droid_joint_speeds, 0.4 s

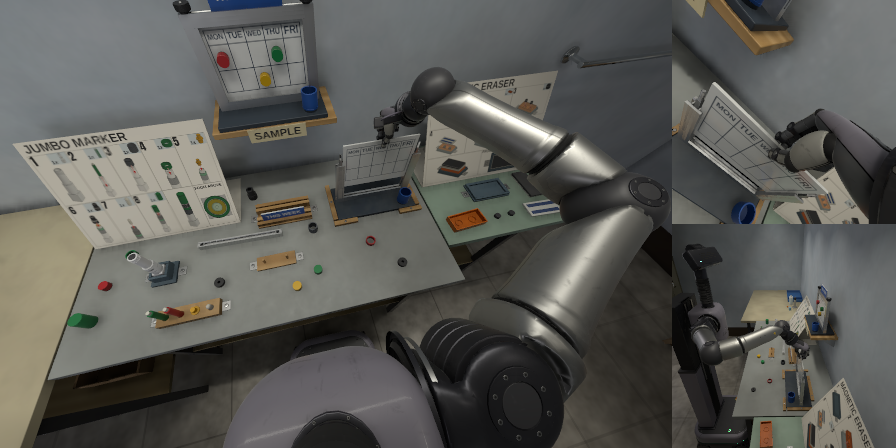R joints 110 64 78 100 -101 -64 41, 562 -232 1025, 0 6 -100, 100 -1 0, 0, tips 13 32 104, 20 44 106, 6 44 105, -8 37 46. Torso joints 754. Base. Head -12 59. Camera 118 -16 1411, 50 -10 -86, -20 -98 0

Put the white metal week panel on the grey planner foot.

[-0.12, 0.03, -0.12, 0.06, -0.16, 0.20, 0.11, 1.00, 0.000, 0.000, 0.000, 0.000, 0.000, 0.000, 0.000, 0.000, 0.000, 0.000, 0.000, 0.000, 0.000, 0.000, 0.000, 0.000, 0.00, 0.00]
